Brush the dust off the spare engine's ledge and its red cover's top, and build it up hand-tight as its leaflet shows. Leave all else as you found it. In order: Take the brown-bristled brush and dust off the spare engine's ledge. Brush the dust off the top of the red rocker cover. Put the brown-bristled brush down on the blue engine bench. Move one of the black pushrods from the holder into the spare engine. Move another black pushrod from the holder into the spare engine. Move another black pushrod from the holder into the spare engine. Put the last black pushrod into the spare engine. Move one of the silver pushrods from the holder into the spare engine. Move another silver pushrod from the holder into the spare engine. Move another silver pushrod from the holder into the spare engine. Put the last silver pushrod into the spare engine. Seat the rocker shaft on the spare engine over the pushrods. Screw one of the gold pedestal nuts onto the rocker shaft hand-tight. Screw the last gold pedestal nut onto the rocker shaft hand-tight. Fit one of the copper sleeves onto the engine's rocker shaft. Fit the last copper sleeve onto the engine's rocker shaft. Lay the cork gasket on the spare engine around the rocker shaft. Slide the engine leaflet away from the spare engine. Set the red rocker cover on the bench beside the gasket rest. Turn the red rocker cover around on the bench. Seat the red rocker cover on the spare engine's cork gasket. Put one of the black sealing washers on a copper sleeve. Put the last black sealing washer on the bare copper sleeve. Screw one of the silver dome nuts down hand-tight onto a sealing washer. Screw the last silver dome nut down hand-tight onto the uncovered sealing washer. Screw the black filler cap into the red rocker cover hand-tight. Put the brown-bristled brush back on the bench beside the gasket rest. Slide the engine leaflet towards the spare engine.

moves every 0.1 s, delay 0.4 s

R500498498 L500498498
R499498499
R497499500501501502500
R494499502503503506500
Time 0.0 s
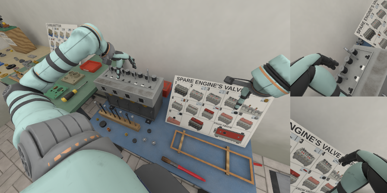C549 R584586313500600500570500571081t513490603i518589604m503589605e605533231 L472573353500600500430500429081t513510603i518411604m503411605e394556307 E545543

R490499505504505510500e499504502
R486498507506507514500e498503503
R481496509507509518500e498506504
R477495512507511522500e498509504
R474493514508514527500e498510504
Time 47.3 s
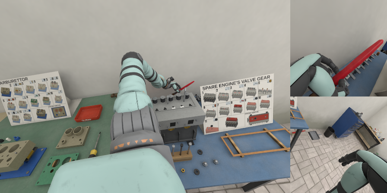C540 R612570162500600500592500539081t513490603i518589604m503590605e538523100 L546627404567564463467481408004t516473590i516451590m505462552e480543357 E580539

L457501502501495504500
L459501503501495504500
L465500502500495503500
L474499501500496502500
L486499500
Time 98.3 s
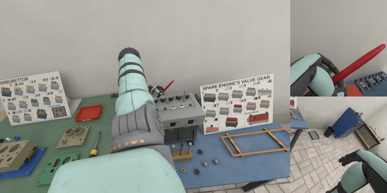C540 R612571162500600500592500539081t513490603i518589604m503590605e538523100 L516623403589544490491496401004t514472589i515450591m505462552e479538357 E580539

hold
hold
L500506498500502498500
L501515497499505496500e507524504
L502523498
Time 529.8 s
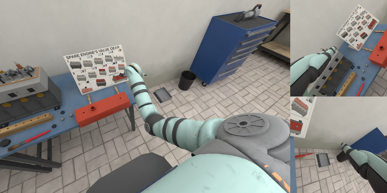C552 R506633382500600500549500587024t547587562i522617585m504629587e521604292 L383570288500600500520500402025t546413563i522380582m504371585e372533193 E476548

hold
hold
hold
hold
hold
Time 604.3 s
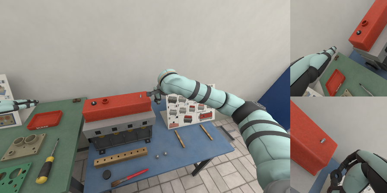C539 R516593357500600500485500599011t515522591i515554591m505538552e591568308 L398575303500600499503499400025t546413563i522380581m504371586e367557218 E486535

R483517504
R494512500
R500504499
hold
hold
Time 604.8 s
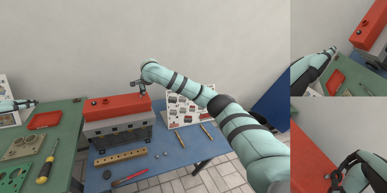C539 R498592367500600499474501597011t514522591i515554592m505538552e571566315 L398575303500600499503499400025t546413563i522380581m504371586e367557218 E486535

R500500500497500504500
R500501501493500507500
R502501501493501506500
R502502501495500505500
R502504500
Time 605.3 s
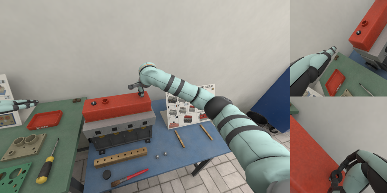C539 R496594368499600500474500597011t514522591i515554592m505538552e569568315 L398575303500600499503499400025t546413563i522380581m504371586e367557218 E486535

R501504499
R501505499
hold
hold
R501504500
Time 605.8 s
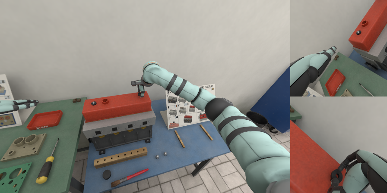C539 R496596368490599491474507596011t514523590i514555592m505538552e570570315 L398575303500600499503500400025t546413563i522380581m504371586e367557218 E486535

hold
Rt501507498
hold
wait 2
R501504499
hold
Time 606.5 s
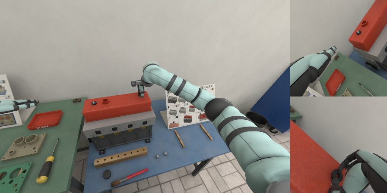C539 R496596369490599491474506596011t514523590i514555592m505538552e570570315 L398575303500600499503500400025t546413563i522380581m504371586e367557219 E486535

hold
R502503499
hold
hold
R501503500
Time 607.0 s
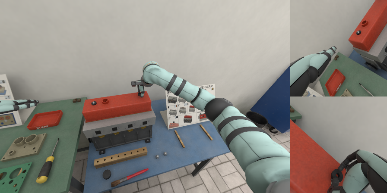C539 R496596369490599491474506596011t514523590i514555591m505538552e570570315 L398575303500600499503499400025t546413563i522380581m504371586e367557218 E486535

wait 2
R500503500
R500503499
hold
R501504498
hold
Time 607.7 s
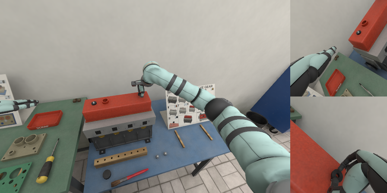C539 R496596369490599491474506596011t514523590i515555591m505538552e570570315 L398575303500600499503500400025t546413563i522380581m504371586e367557218 E486535

hold
R502503498
R502503499
R502503500
hold
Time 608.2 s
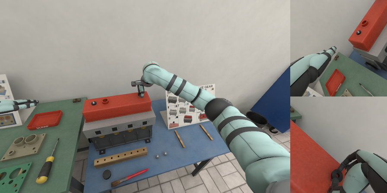C539 R496596368490599491474506596011t514523590i514555591m505538552e570570315 L398575303500600499503499400025t546413563i522380581m504371586e367557218 E486535

R501503499
hold
hold
R501503500
hold
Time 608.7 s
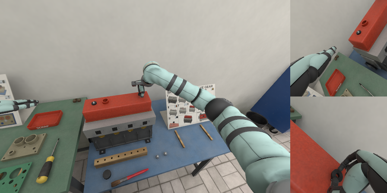C539 R496596369490599491474506596011t514523590i515555591m505538552e570570315 L398575303500600499503500400025t546413563i522380581m504371586e367557218 E486535

hold
R500504500
R499503499
hold
R500503498
R501503497
R502503498
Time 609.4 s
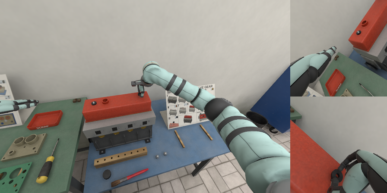C539 R495596369490599491474506596011t514522590i515555591m505538552e569570315 L398575303500600500503500400025t546413563i522380581m504371586e367557219 E486535

R503503498
R503503499
R503503500
R502503501
R501503501
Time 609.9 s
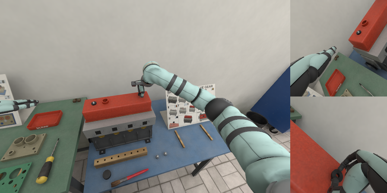C539 R496596368490599491474507596011t514523590i514555592m505538552e570570315 L398575303500600499503499400025t546413563i522380581m504371586e367557218 E486535

R500503501
R499504500t499508497
R499504499
R499504498
R500504497
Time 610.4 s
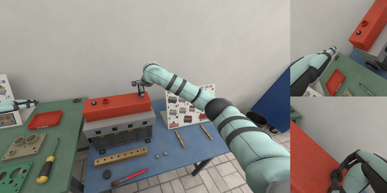C539 R496596369490599491474506596011t515522590i515554591m505538552e570570315 L398575303500600500503500400025t546413563i522380581m504371586e367557219 E486535

R502503497
hold
R503503498
R504503499
R503503500
